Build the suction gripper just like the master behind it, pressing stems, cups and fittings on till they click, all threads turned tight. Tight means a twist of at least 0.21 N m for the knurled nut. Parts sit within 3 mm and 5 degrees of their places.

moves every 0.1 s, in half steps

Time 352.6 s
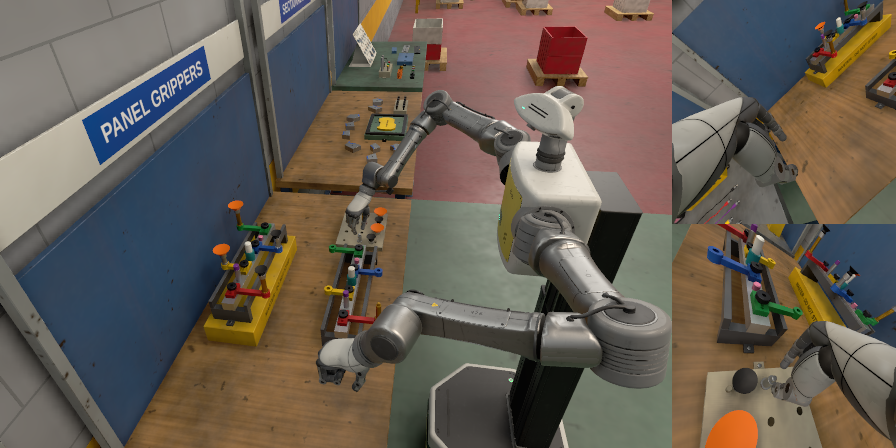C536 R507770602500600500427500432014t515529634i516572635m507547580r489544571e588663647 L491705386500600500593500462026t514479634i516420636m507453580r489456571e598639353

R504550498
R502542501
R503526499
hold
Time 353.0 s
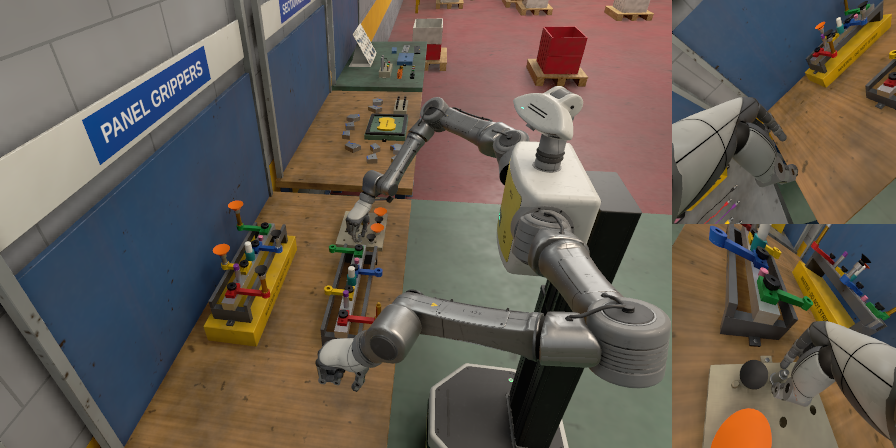C536 R507777602500600500427500432014t515529634i516572635m507547580r489544571e586669646 L491705386500600500593500462026t514479634i516420636m507453580r489456571e598639353

hold
Rt500501500i500499500
Rt501504500i500495500
hold
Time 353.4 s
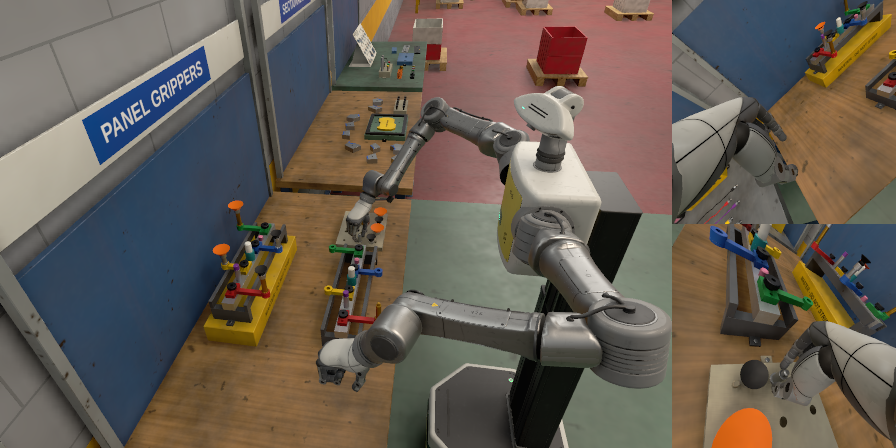C536 R507777601500600500427500432010t515532634i517570636m507547580r489544571e586670646 L491705386500600500593500462026t514479634i516420636m507453580r489456571e598639353

Rt501504500i500495500
Rt500503500i500495500
Rt500503500i500495500
Rt501503500i501495500
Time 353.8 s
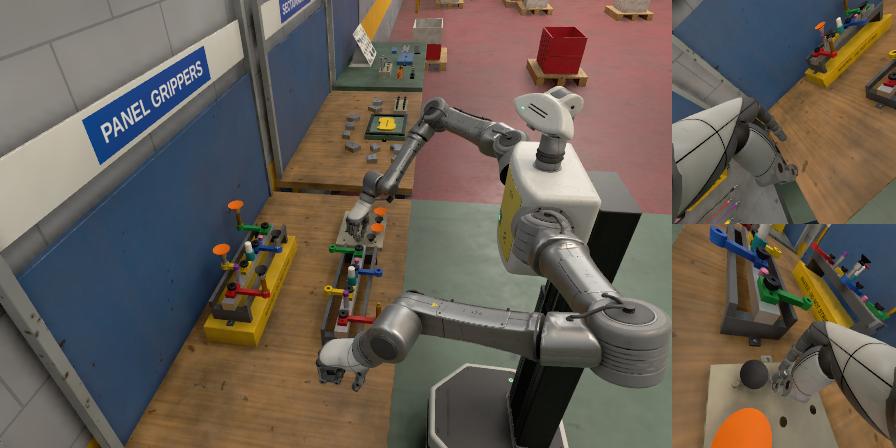C536 R507777602500600500427500431005t516535634i517565636m507547580r489544571e586670646 L491705386500600500593500462026t514479634i516420636m507453580r489456571e598639353

Rt500499500i500499500
Rt501511497i502488496m500500499r500500499
Rt502522492i504478491m500500497r500500497
Rt503531487i505471486m500500496
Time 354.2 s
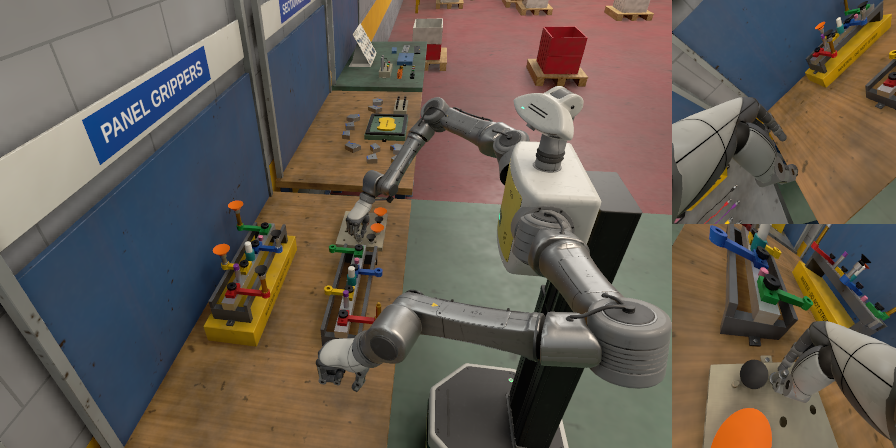C536 R507777602500600500427500432002t516536634i518562635m507547578r489544569e586670646 L491705386500600500593500462026t514479634i516420636m507453580r489456571e598639353

Rt503529487i505472486r500500497
Rt503529488i504471486m500500497r500500497
Rt503529488m500500497r500500497
Rt503529488m500500497r500500497
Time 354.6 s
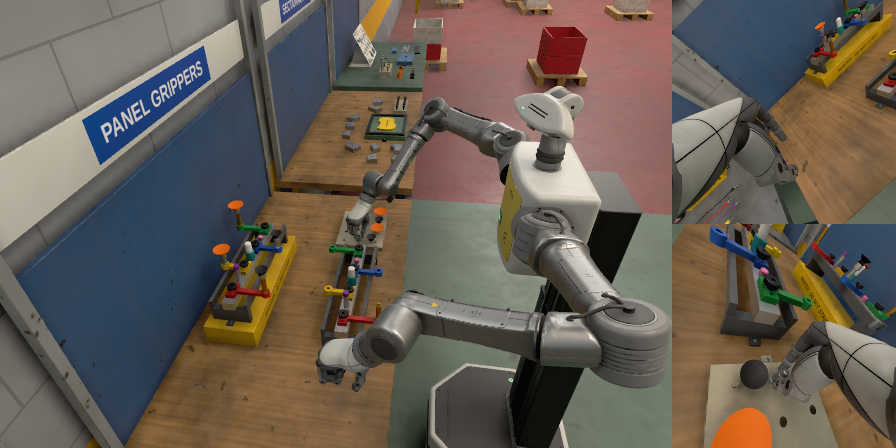C536 R507777602500600500427500431001t516537634i517562635m507547574r489544566e586670646 L491705386500600500593500462026t514479634i516420636m507453580r489456571e598639353

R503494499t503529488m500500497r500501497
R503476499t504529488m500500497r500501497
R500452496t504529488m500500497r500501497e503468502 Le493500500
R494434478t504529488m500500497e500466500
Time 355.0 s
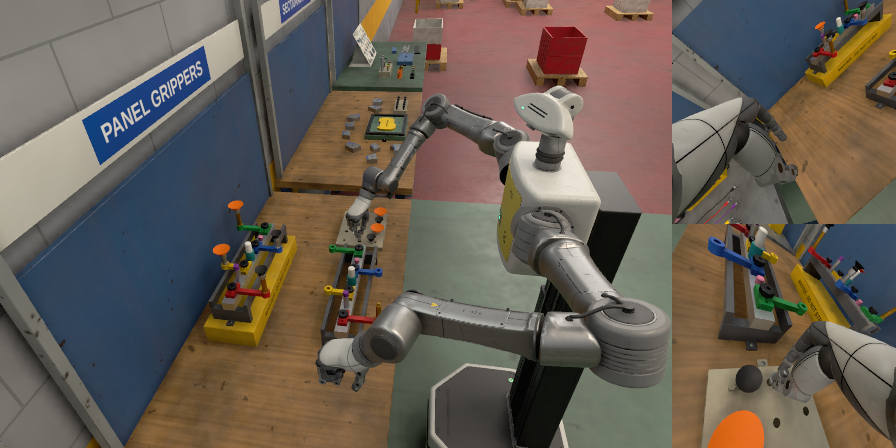C536 R507771601500600500427500432001t516537634i517562635m507547570r489545562e587666646 L491705386500600500593500462026t514479634i516420636m507453580r489456571e598639353

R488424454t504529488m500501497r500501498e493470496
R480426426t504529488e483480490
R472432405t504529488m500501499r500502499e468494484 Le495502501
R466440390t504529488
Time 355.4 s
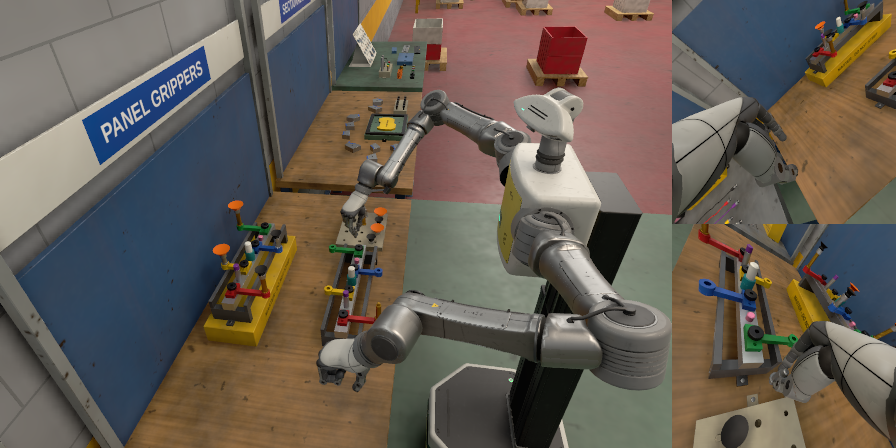C536 R502756585500600500427500432002t516537634i517562635m507548568r489546560e585662645 L491705386500600500593500462026t514479634i516420636m507453580r489456571e598640353

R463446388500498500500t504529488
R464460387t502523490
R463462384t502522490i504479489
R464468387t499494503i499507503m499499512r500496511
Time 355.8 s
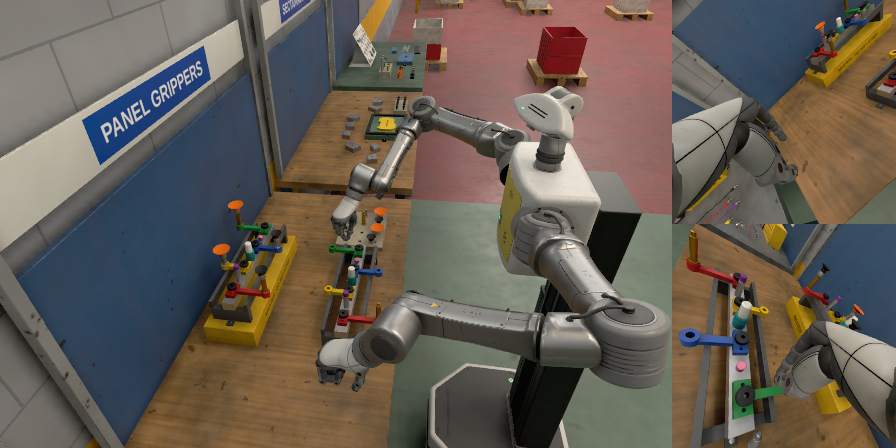C536 R493748561500600501428501431000t518544632i519554633m507548568r489547560e572665637 L491705386500600500593500462026t514479634i516420636m507453580r489456571e598639353

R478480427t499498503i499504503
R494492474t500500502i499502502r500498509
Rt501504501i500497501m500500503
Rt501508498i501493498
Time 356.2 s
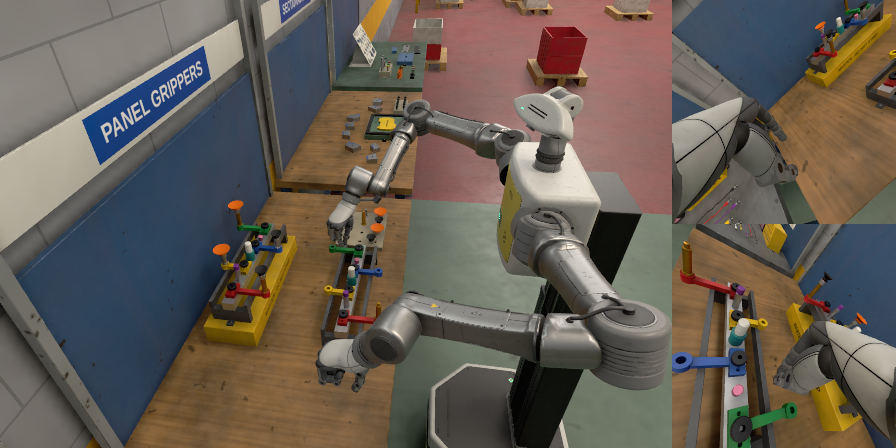C536 R491746554500600501428500431000t517543635i518557636m506547580r489543571e567666633 L491705386500600500593500462026t514479634i516420636m507453580r489456571e598639353

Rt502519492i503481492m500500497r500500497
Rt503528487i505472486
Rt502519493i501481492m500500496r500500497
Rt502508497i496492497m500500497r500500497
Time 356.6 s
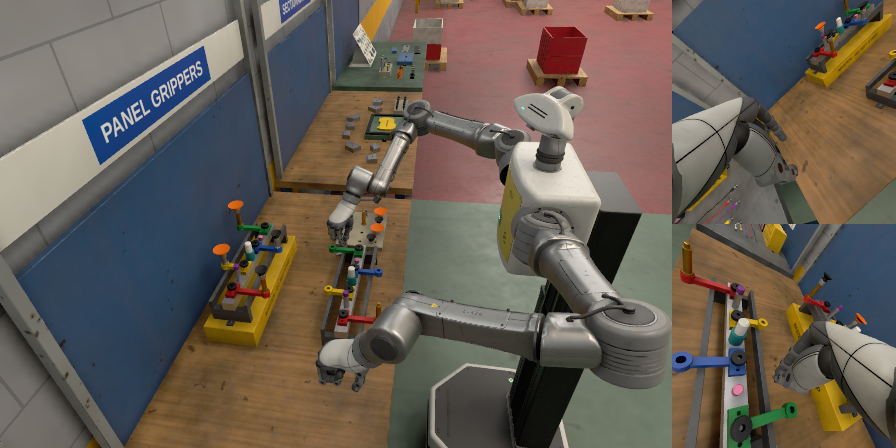C536 R491746554500600500428500431000t518545634i519555636m506547576r489544568e567666633 L491705385500600500593500462026t514479634i516420636m507453580r489456571e598639353

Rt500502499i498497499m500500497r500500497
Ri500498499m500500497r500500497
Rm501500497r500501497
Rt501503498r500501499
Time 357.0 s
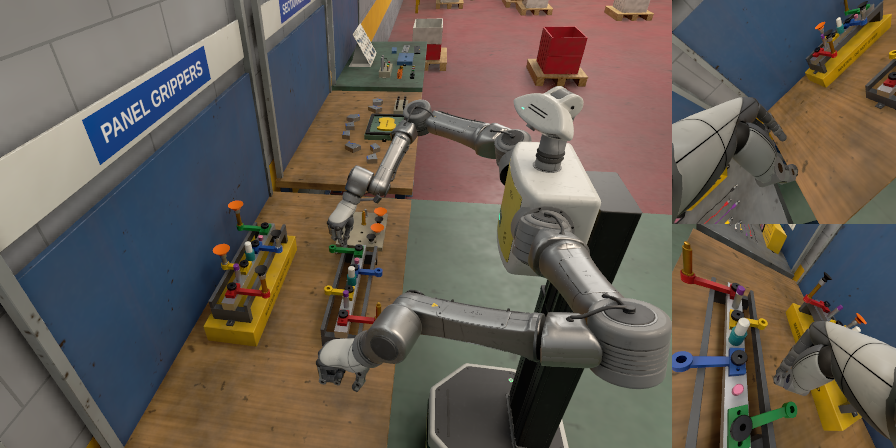C536 R491746554500600500428500431000t517544634i518557636m507547572r489544564e567666633 L491705386500600500593500462026t514479634i516420636m507453580r489456571e598639353

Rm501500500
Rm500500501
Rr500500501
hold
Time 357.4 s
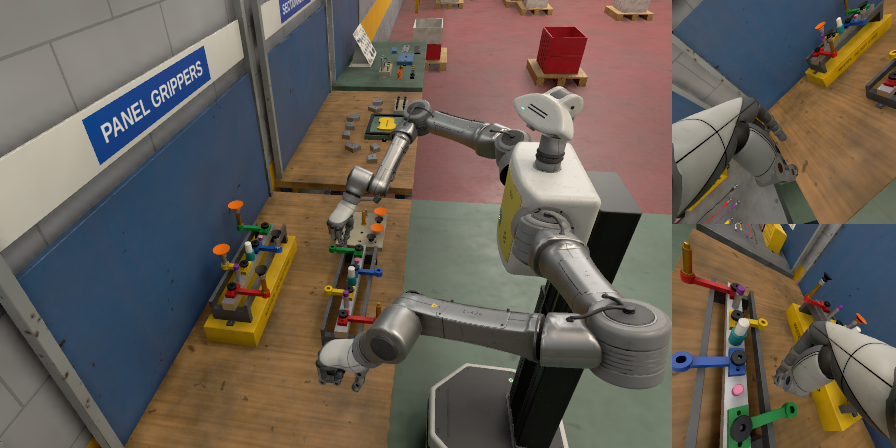C536 R491746554500600500428500431000t517543633i518556635m507547573r489545565e567666633 L491705385500600500593500462026t514479634i516420636m507453580r489456571e598639353

hold
hold
R500498521502506501500t500502500i500499500m500500501r500500501
R498500540505516503500t499495500i499507501m500500504r500499503
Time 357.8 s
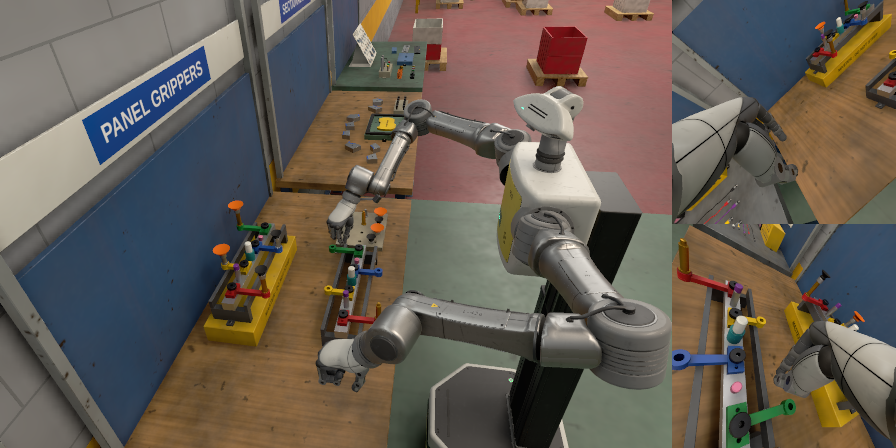C536 R491746557500600501426501433000t517543634i518557636m507547573r489544566e567666633 L491705385500600500593500462026t514479634i516420636m507453580r489456571e598639353

R498504552509534505500t498487501i499514501m499500506r500499505
R496508555514552508500t497485500i498516500m499500506r500499505
R495508553517562510500t498489500m500500502
R494510547521566508500t499496500m500500502
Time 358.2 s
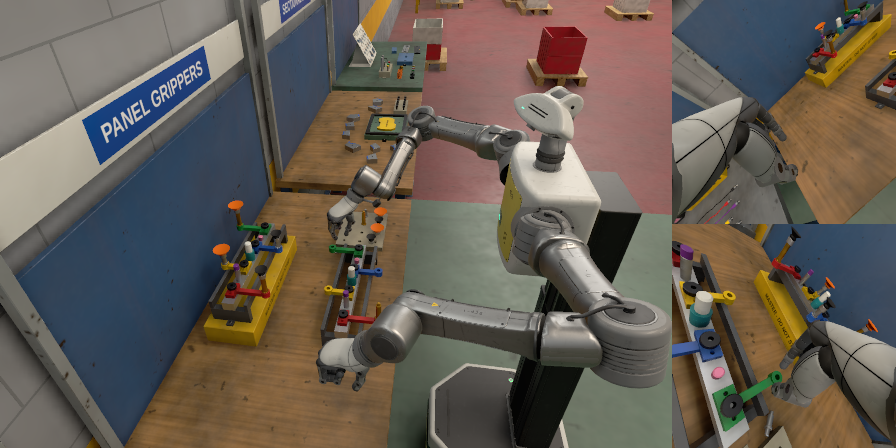C536 R490748568497599512406502465015t515529634i517572636m507547579r489543571e572674636 L491705386500600500593500462026t514479634i516420636m507453580r489456571e598639353

R494514543523568504500m500500501e473532475
R493516540524568502500e458526462
R492518537523568500500e449522452
R493520535523568497500
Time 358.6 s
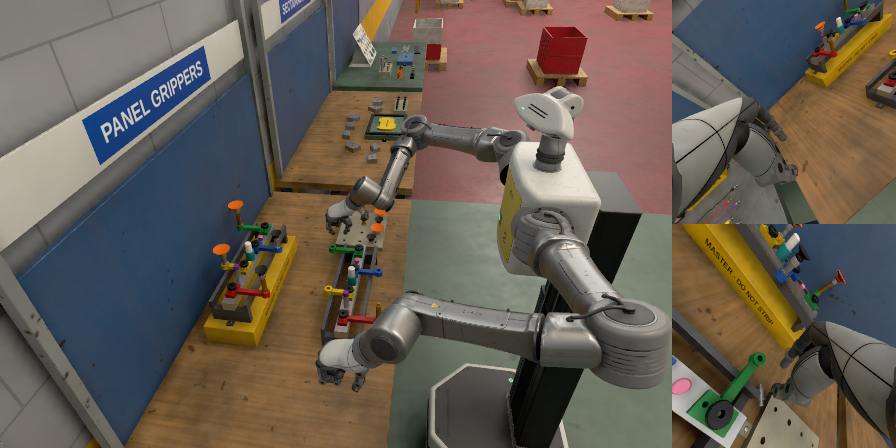C536 R488751577506596526401503514015t515529634i516573636m507547580r489543571e565679630 L491705385500600500593500462026t514479634i516420636m507453580r489456571e598639353

R492522534522566494500t500501500
R492526534522568490500
R493530533521568487500
R492536530520568486500e447530421
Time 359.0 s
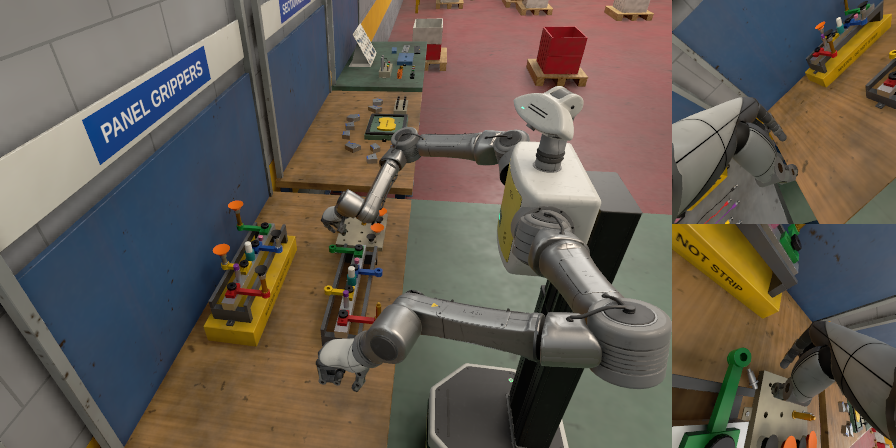C536 R487757584528591531420504559014t515529634i516573636m507547580r489543571e555686618 L491705386500600500593500462026t514479634i516420636m507453580r489456571e598639353

R492542530516566484500
R491546527514564483500
R494550522512558484500
R497552517508548486500
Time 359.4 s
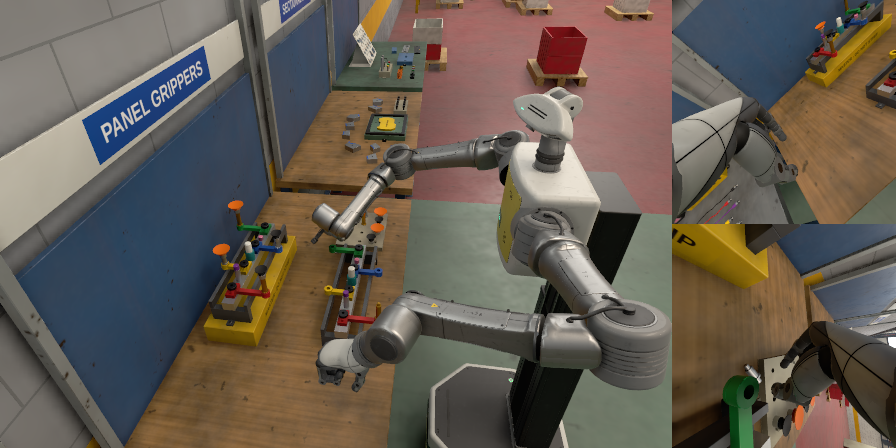C536 R485767589551584521454505588014t515529634i516573636m507547581r489543571e546694601 L491705385500600500593500462026t514479634i516420636m507453580r489456571e598639353

R501548510505530491500
R504542505502512497500
R505526503
hold
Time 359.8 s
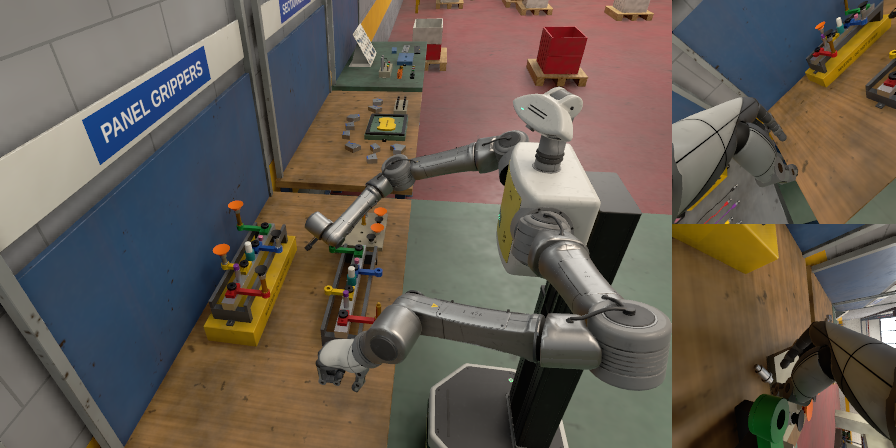C536 R486774590555582518462506592014t515529634i516573636m507547581r489543571e545700592 L491705385500600500593500462026t514479634i516420636m507453580r489456571e598639353

hold
hold
R501508503499490506500
R502520504497482512500
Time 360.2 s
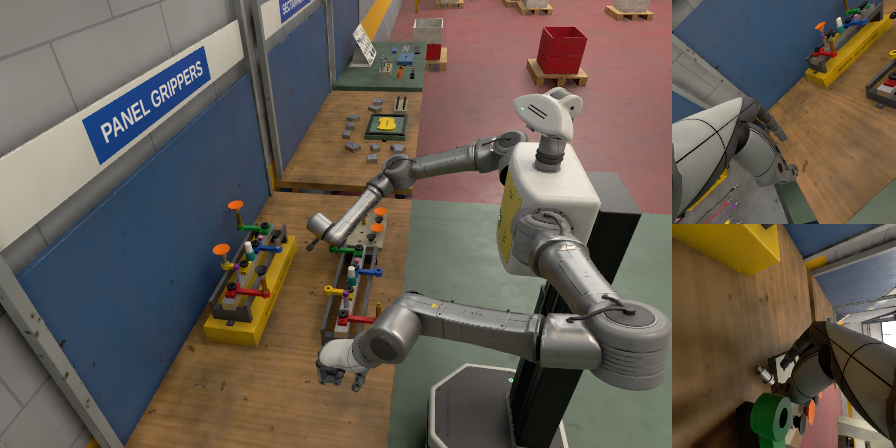C536 R485776590552583520458505590014t515529634i516573636m507547581r489543571e545700594 L491705385500600500593500462026t514479634i516420636m507453580r489456571e598639353

R506532506498486511500e510508515
R505538503
R502536501499498502500
R502530501
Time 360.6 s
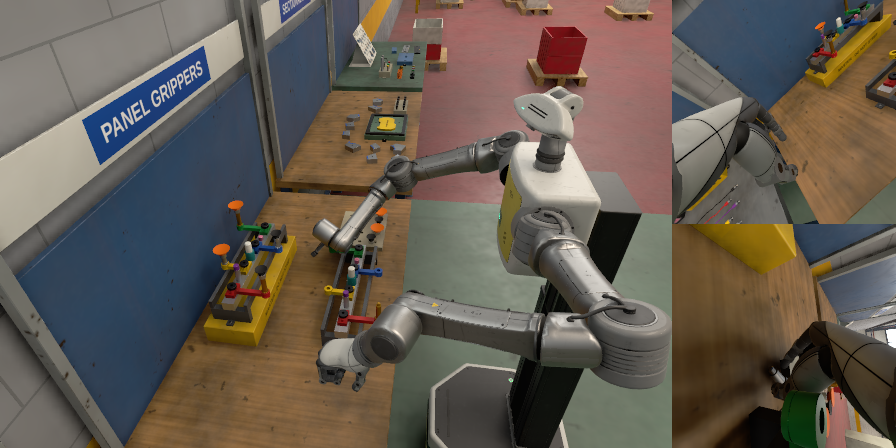C536 R485783590548585522453504588014t515529634i516573636m507547581r489543571e547703595 L491705386500600500593500462026t514479634i516420636m507453580r489456571e598639353

R502516501
R503504502500500500500
Ri501500500
Rt500501500i500498500
Rt501504500i501495500
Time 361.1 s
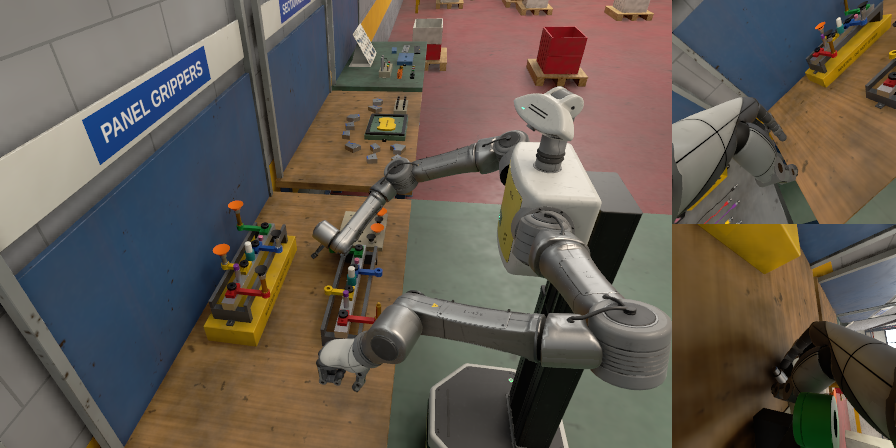C536 R485784590548585522453503588014t515530634i516573636m507547581r489543571e547704594 L491705385500600500593500462026t514479634i516420636m507453580r489456571e598639353

Ri500496500
Rt501504500i501495500
Rt501504500i501494500
Ri501493500
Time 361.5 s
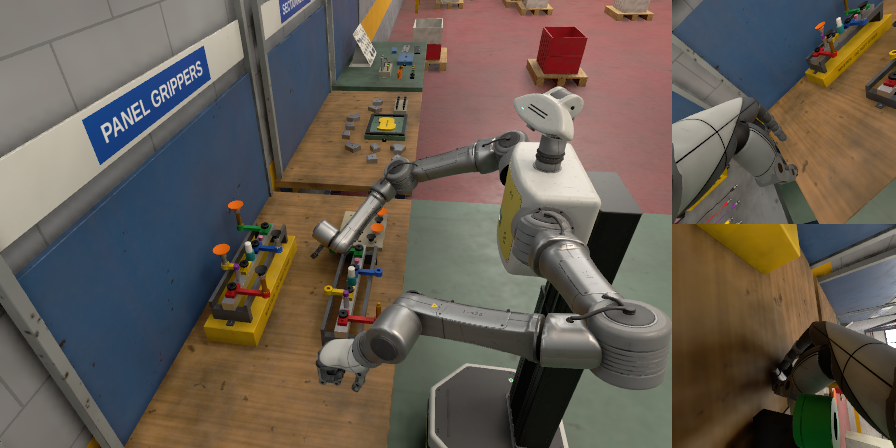C536 R485784591548585522453503588008t516534634i516571636m507547580r489543571e547704594 L491705385500600500593500462026t514479634i516420636m507453580r489456571e598639353

Rt500504500i501492499
Rt500503500i501491499
Rt500504500i501492499
Rt501504499i502492498
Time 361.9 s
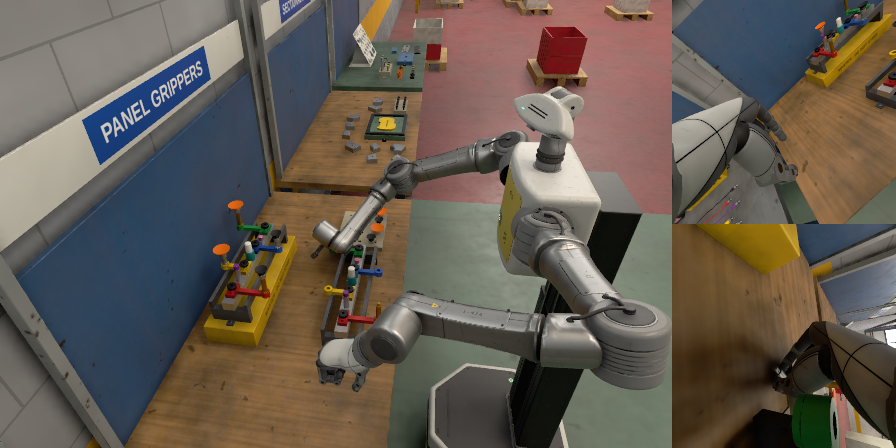C536 R485784591548585522453503588003t516537635i516566637m507547580r489543571e547704594 L491705385500600500593500462026t514479634i516420636m507453580r489456571e598639353

Rt503516495i503481493m500500497r500501498
Rt505526489i505471487r500500497
Rt506529487i506469485m500500496r500500497
Rt503531486i506468485m500500497r500500497
